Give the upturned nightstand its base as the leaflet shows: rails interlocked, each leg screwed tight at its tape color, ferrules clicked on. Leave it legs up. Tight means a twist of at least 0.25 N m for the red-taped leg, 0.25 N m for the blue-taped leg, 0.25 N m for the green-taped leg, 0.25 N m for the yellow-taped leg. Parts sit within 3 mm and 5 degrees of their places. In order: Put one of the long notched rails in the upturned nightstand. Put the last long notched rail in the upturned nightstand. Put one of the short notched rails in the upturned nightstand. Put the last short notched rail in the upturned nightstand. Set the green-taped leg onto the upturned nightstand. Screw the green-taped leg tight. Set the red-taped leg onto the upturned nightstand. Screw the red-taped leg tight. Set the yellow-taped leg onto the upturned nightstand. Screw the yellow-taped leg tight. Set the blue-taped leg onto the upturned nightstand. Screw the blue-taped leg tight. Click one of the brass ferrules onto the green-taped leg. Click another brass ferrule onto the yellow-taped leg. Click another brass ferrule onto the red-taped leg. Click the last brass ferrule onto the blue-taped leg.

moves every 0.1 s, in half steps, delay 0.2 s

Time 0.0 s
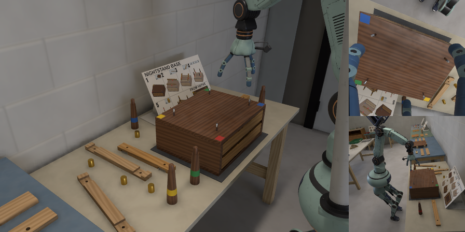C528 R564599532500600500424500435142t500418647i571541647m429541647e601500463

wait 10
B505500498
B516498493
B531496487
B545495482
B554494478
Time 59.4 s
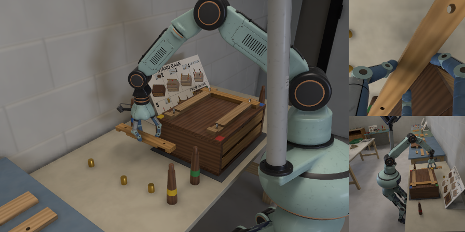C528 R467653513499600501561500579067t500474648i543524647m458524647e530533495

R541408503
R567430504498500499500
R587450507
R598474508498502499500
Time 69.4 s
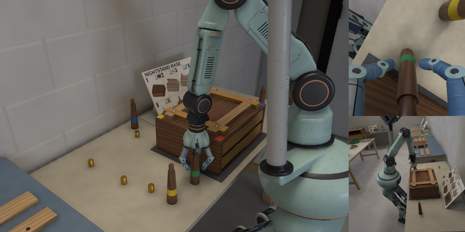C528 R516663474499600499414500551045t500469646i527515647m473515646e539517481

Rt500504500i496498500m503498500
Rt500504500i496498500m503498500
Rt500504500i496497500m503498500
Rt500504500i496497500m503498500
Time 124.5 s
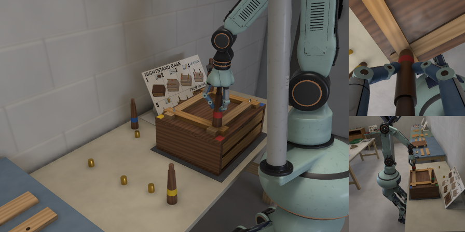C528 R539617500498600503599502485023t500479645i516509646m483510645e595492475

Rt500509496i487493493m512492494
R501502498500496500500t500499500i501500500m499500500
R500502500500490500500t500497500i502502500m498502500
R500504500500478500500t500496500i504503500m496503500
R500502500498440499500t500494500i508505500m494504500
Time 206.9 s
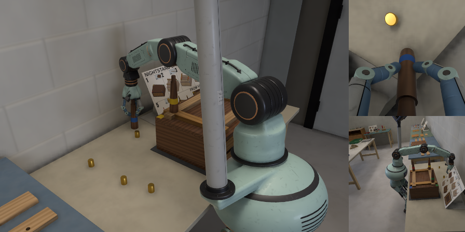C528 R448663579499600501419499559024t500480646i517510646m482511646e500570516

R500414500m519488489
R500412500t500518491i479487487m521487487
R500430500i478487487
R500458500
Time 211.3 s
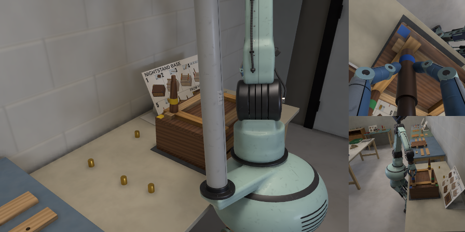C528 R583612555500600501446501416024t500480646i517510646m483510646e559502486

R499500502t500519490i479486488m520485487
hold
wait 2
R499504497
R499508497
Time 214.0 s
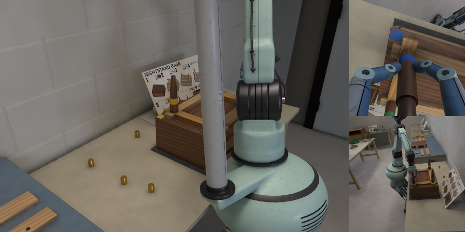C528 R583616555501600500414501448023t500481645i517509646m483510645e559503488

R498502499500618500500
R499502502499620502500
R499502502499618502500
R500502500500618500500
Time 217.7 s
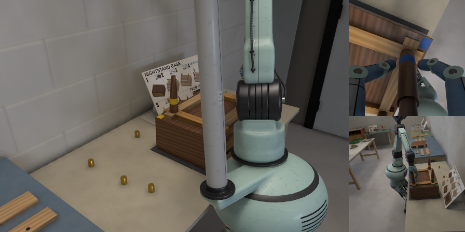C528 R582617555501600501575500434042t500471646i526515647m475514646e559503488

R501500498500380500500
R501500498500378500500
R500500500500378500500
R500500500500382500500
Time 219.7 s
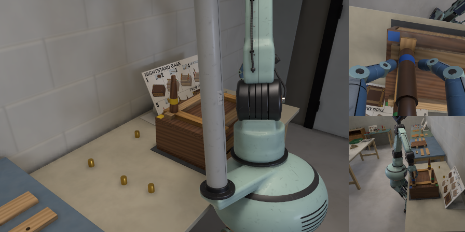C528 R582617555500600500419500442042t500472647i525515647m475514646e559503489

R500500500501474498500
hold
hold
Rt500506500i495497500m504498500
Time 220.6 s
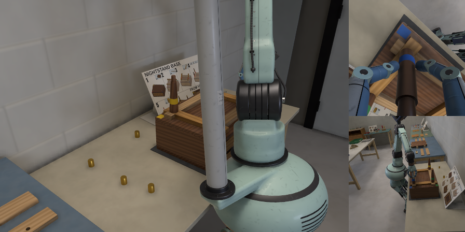C528 R582616555500600501450501413032t500477647i521512647m478512646e559503488

R498502499499516502500i500499499m502499500
R498502499499532502500t500516493i482489490m517490491
R500500500500566500500t500530483i467482475m531482477
R500500500500600500500t500539475i457477461m540476463
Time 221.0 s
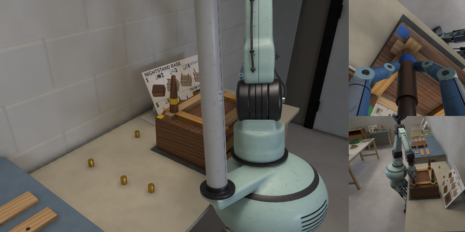C528 R582616555500600501445500417028t500478647i519510648m481511647e559503488

R500500500500616500500t500534479i461479467m536478469
R498498499500620500500t500536476i458478462m538476465
R498498499500620500500t500535476
R498500499500620500500
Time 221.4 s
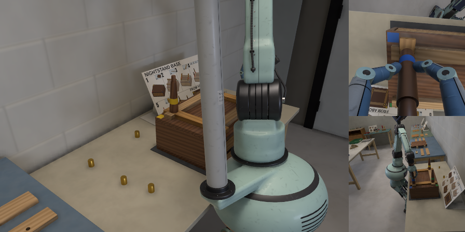C528 R583617555500600501405500467023t500482646i518509646m483511646e559503489

R498498499500618500500
R498498499501618503500
R498498499501620503500
R497498501500620500500
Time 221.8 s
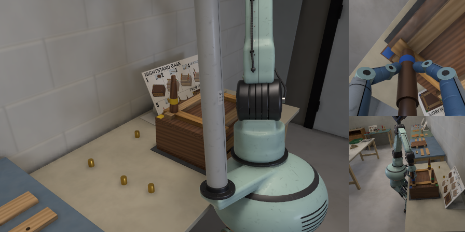C528 R583617555500600501415500552023t500482646i517510646m483511646e559503489

R497498501500620500500
R497498501500620500500
R499498502500618500500
R499498502500620500500
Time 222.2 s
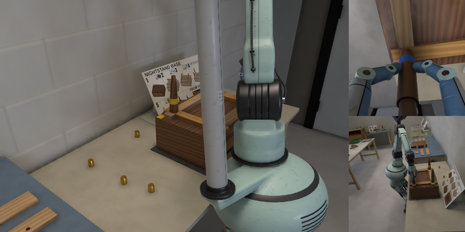C528 R582617555500600501488499599023t500482646i517510646m483511646e559503488

R500498500502620501500m538475464
R500500500502618501500
R500498500500618500500
R500498500500618500500
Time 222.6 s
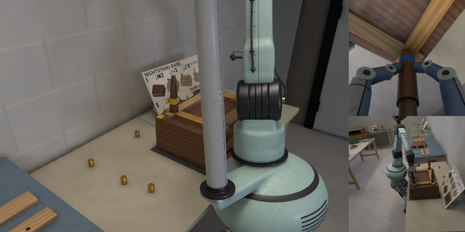C528 R582617555500600501570499572023t500482646i517510646m483511646e559503488

R500500500500618500500
R500498500500618500500
R500498500500618500500
R500500500500620500500
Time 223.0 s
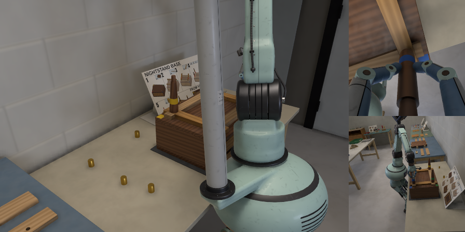C528 R582617555500600501600500491023t500482646i517510646m483511646e559503489

R500500500500622500500
R500498500500618500500
R501498498500620500500
R499500497500612500500
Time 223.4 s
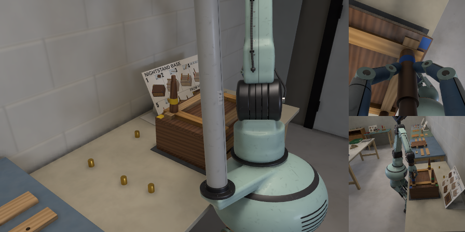C528 R582617555500600501557500418023t500482646i517510646m483511646e559503489

R498498499500568500500
R498498499500524500500
hold
hold
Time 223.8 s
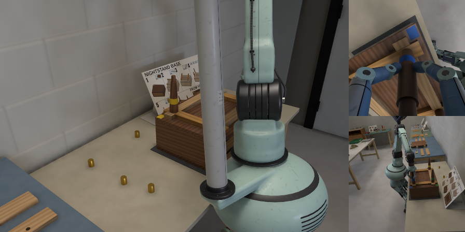C528 R582617555500600501486501401023t500482646i517510646m483510646e559503489

Rt500527484i465482474m531479475
R498498499500496500500t500510496i486493494m512492494
R498498499500490500500t500499500i501500500m499500500
R498500499500478500500t500497500i503501500m498502500
R498500499500440500500t500496500i504502500m496503500
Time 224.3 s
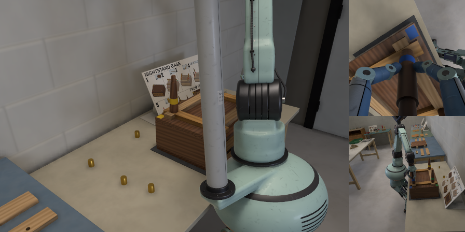C528 R582617555500600501485501401024t500481646i517510646m483510646e559503489

R498500499500400500500t500492500i507504500m494504500
R500500500500382500500t500492500
R500500500500380500500t500495500i504502500
R500500500500378500500t500499500i501501500
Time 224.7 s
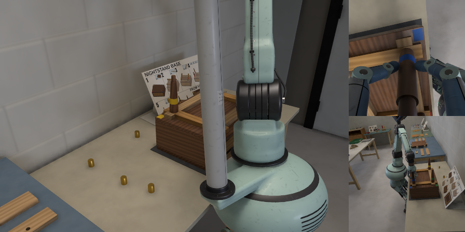C528 R582617555500600501528501404034t500476646i522512647m479513646e559503488

R500500500500380500500
R500500500500378500500
R500500500500380500500
R500500500500382500500
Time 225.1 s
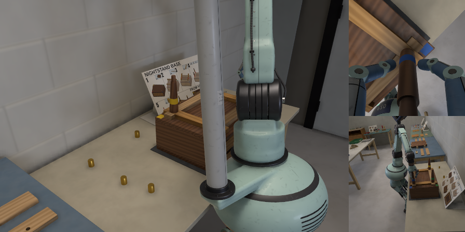C528 R582617555500600501592500462042t500471647i525515647m475515646e559503488

R500500500500380500500
R501500498500378500500
R501500498500380500500
R500500500500380500500
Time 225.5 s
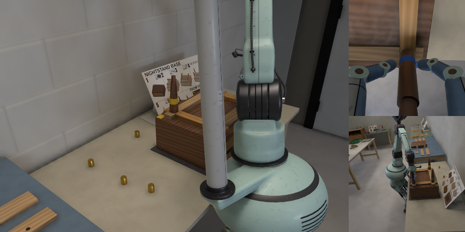C528 R582617555500600501588500548042t500471647i525515647m475515646e559503488

R500500500500380500500
R500500500500378500500
R502500501500380500500
R502500501501380498500
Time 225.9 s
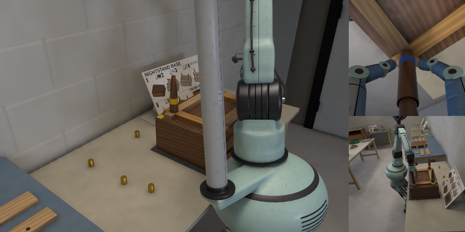C528 R582617555500600501516499599042t500471647i525515647m475515646e559503488

R500500500501380498500
R500500500500380500500
R500500500500380500500
R500500500500380500500
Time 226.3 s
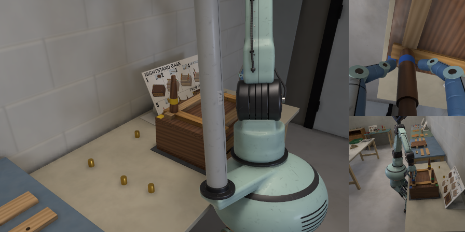C528 R582617555500600501433499574042t500471647i525515647m475515646e559503488

R500500500501378498500
R499500502501380498500
R499500502498380499500
R500500500498382499500
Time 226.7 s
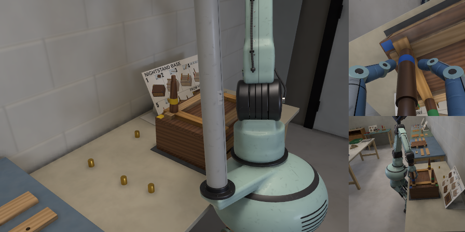C528 R582617555500600501400500494042t500471647i525515647m475515646e559503489

R500500500500390500500
R500500500502430501500
R500500500500474500500
hold
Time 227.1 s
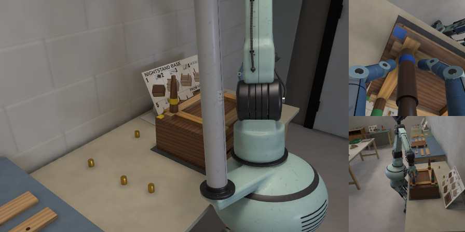C528 R582617555500600500441500419042t500471647i525515647m475515646e559503489

hold
Rt500505500i495497500m503498500
R500500500500502500500
Rt500505500i495497500m503498500
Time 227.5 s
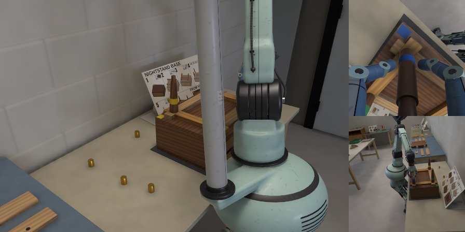C528 R582617555500600500451500413042t500471647i525515647m475515646e559503489

R500500500500502500500t500505500i495497500m504498500
Rt500505500i495497500m503498500
R500500500500506500500t500505500i495497499m504498500
R500500500500516500500t500499500i500500499m504498500
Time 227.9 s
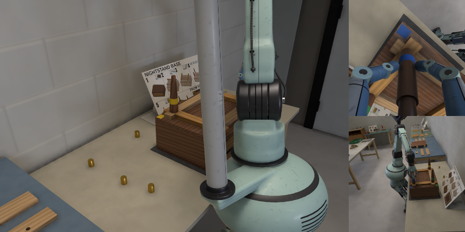C528 R582617555500600500450500414032t500477647i520512647m478513646e559503489

R500500500500532500500t500499499i500500499m504498500
R500500500500566500500t500508497i490495496m507496497
R500500500500600500500t500522490i473485485m522487487
R501502498500616500500t500531483i464480474m532480475
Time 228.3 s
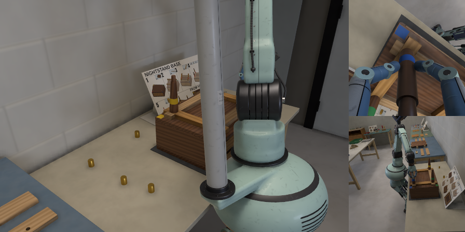C528 R582617555500600500439500421029t500478647i520511647m482511647e559503489

R500500500500620500500t500532480i462479469m534478470
R498500499500620500500t500534478i460477465m537476466
R498500499500618500500t500535476i459476462m538475464
R498500499502618501500
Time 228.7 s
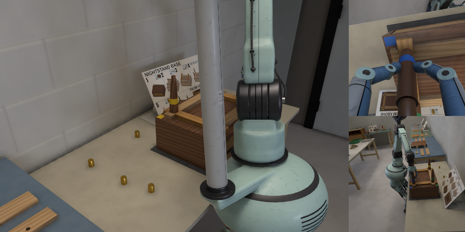C528 R583617555500600500401500489023t500481646i517510646m484512646e559503489

R500500500502620501500
R500500500500620500500
R499500502500618500500
R500500500500620500500
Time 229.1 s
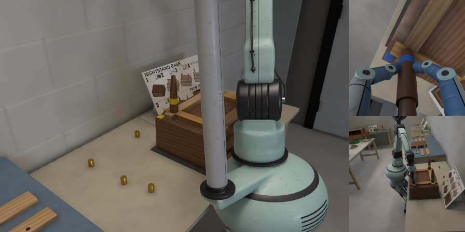C528 R582617555500600501429499570023t500481646i516510646m484512646e559503488

R498500499502620501500
R498500499502620501500
R500500500500620500500
R500500500499620502500
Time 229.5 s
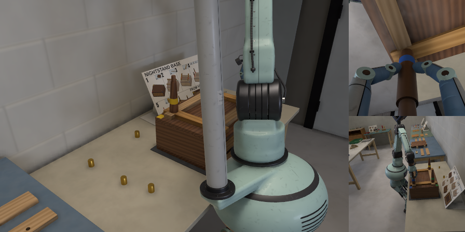C528 R582617555500600501509499600023t500481646i516510646m484512646e559503488

R500500500500620500500
R500500500500620500500
R498500499500618500500
R500500500500618500500
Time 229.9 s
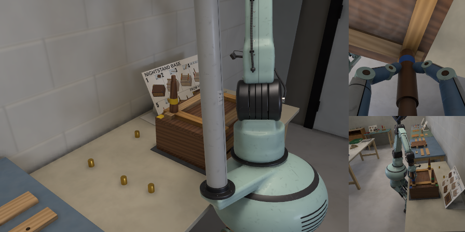C528 R582617555500600501584500555023t500481646i517510646m484512645e559503489

R500500500500618500500i459477462m537473464
R498500499500620500500
R498500499500620500500
R498500499500620500500
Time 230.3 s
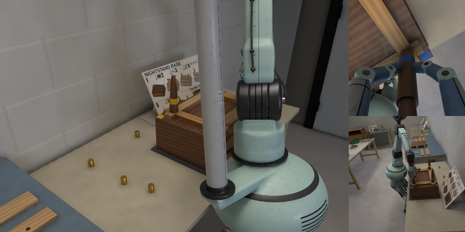C528 R582617555500600501595500470023t500481646i517510646m484512646e559503489

R498500499500620500500
R498500499500620500500
R498500499500610500500
R498500499500568500500
